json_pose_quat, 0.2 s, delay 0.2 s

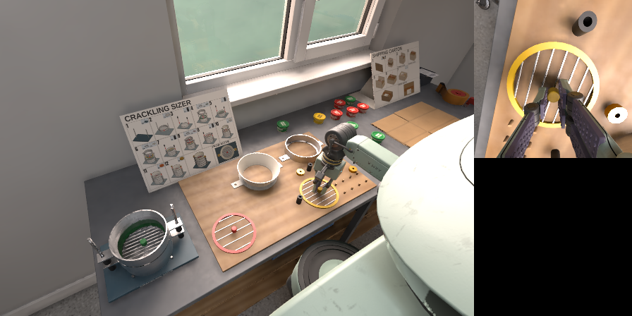R 534 -343 37, 0 0 -100, 94 34 0, 16. Base. Camera 180 211 736, 64 -35 -69, -48 -88 0
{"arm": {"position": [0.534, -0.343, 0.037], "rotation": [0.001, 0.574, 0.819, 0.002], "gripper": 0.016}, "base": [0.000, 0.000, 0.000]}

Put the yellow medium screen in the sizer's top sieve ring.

{"arm": {"position": [0.535, -0.339, 0.072], "gripper": 0.008}}
